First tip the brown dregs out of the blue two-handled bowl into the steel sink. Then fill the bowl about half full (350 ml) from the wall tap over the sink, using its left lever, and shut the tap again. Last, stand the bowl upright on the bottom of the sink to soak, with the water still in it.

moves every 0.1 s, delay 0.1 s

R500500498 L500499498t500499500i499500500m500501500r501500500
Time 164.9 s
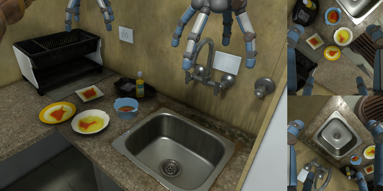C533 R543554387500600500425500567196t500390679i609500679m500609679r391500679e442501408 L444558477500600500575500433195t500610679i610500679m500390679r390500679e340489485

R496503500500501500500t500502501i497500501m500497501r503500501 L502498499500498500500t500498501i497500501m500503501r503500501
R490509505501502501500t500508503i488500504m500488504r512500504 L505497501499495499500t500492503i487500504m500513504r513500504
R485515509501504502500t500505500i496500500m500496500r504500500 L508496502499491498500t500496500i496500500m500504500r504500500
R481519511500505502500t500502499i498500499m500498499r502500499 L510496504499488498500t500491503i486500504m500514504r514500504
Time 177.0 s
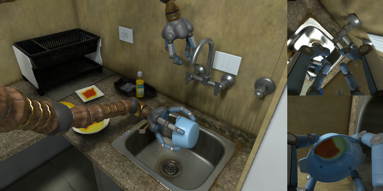C533 R541656414580508441538570560117t500433678i566501678m500570679r433500679e427608378 L543594469531595505561476576043t500532679i531500679m500469679r469500679e416517459

Rt499507499r522507496
Rt499507499
L499498499
Rr523507496 L498498500
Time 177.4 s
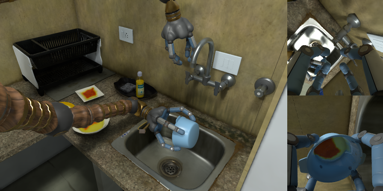C533 R541657414580508440537570560117t500433678i566501678m500570679r433500679e427608378 L543594469531595505561476576043t500532679i531500679m500469679r469500679e416517460

hold
hold
Rt499507499r522507496
Rt499507499
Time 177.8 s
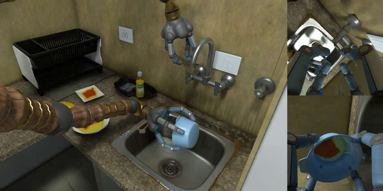C533 R541657414580508440537570560117t500433678i566501678m500570679r433500679e427608378 L542594469531595505561476576043t500532679i531500679m500469679r469500679e416517460

R500500498501500501500t499507499 L500501499
R499501499503500504500t499507500i484506498 L502506500
R498502499506500508500t499506500 L505512500
R498504500508500510500t499506499r523507496 L507516501
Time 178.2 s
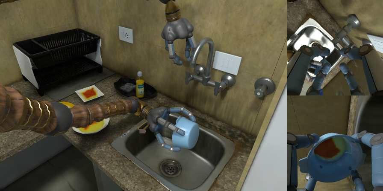C533 R541657414580512441536570562117t500433678i566501679m500570679r433500679e426608379 L543596470531595505561476576043t500532679i531500679m500469679r469500679e417518459

R499505500509500512500t499506499 L507518502
R499506500511500514500t499506499 L507519502
R498506499512500515500t499506499r522507496 L506518501
R498507499511500515500t499506499 L505516501
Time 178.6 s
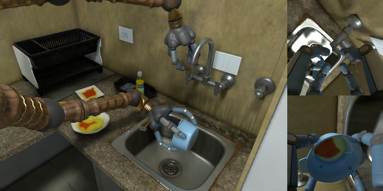C533 R541661414575534444523566571117t500433679i566501679m500570679r433500679e419605381 L547604471531595504561477576043t500532679i531500679m500469679r469500679e421524455

R498506500511500515500t499506499 L505514500
R499506499511500515500t499506499 L503513499
R499507500511500515500t499506499 L502510499
R498508500511500515500t499506499m498477497 L502507499
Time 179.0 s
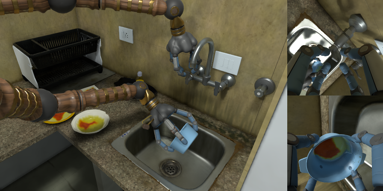C533 R540665415565559452509557582117t500433679i566501679m500570679r433500679e414599386 L549611471531595504561477576043t500532679i531500679m500469679r469500679e425529451

R498508500512500515500t499506499 L501505499
R499509500512500515500t499506499
R498510499511500515500t499506499 Lt500496500i495500500m500505500r505500500
R498511500511500515500t499506499 L498498498
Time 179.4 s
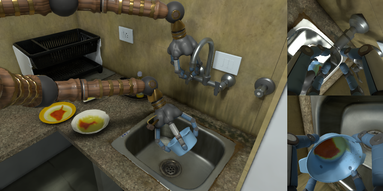C533 R539670415549580464497543590117t500433679i566501679m500570679r433500679e414590393 L550613472531595504561477576043t500532679i531500679m500469679r469500679e426531449

R498511500512500515500t499506499 Lt500495500i495500500m500505500r505500500
R498511500512500515500t499506499 Lt500496500i495500500m500505500r505500500
R499512500511500515500t499506499m497477496 Lt500496500i495500500m500505500r505500500
R500513502511501515500t499506499 Lt500496500i495500500m500505500r505500500
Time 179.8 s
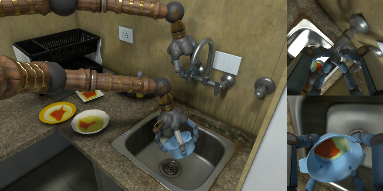C533 R538676416529593479489525596117t500433679i566501679m500570679r433500679e422580399 L550613472531595505561476576033t500526679i526500679m500474679r474500679e426531450

R504513505511501515500t499506499 Lt500495500i494500500m500506500r506500500
R509513509512501515500t499506499 Lt500495500i494500500m500505500r505500500
R516513514512502514500t499506499 Lt500495500i499500499m500506499r506500499
R522515518512503514500t499506499 Lt500495500m500506499r501500499
